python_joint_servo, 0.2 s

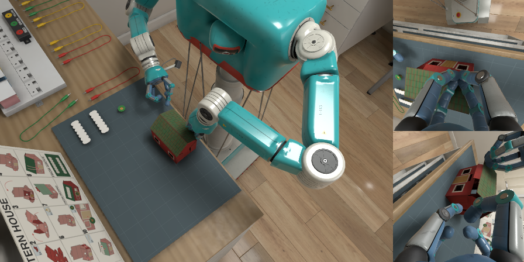R joints 11 32 -39 130 50 -49 45, 327 -23 74, 30 86 -42, 89 -9 44, 6, tips 0 0 123, 19 0 91, 0 19 91, -19 0 91. L joints 67 56 -67 129 84 -75 38, 337 133 109, -1 -26 -97, -68 71 -18, 3, tips 0 8 122, 6 0 123, 0 -8 123, -6 0 123. Torso joints 467. Base. Camera 707 453 1017, -35 -31 -88, -71 70 4
right.servo_j([0.187, 0.563, -0.684, 2.274, 0.864, -0.855, 0.780])
right.gripper.move(0.006)
right.move_thumb(0.000, 0.000, 0.123)
right.move_index(0.019, 0.000, 0.091)
right.move_middle(0.000, 0.019, 0.091)
right.move_ring(-0.019, 0.000, 0.091)
left.servo_j([1.173, 0.980, -1.162, 2.250, 1.461, -1.316, 0.662])
left.gripper.move(0.003)
left.move_thumb(0.000, 0.008, 0.122)
left.move_index(0.006, 0.000, 0.123)
left.move_middle(0.000, -0.008, 0.123)
left.move_ring(-0.006, 0.000, 0.123)
torso.move(0.467)
base.move(0.000, 0.000, 0.000)

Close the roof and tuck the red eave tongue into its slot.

right.servo_j([0.187, 0.563, -0.685, 2.273, 0.864, -0.854, 0.779])
right.move_thumb(0.000, -0.001, 0.123)
left.servo_j([1.209, 0.996, -1.159, 2.264, 1.500, -1.316, 0.673])
left.gripper.move(0.000)
left.move_thumb(0.000, 0.005, 0.121)
left.move_index(0.000, 0.000, 0.120)
left.move_middle(0.000, -0.001, 0.120)
left.move_ring(-0.001, 0.000, 0.120)
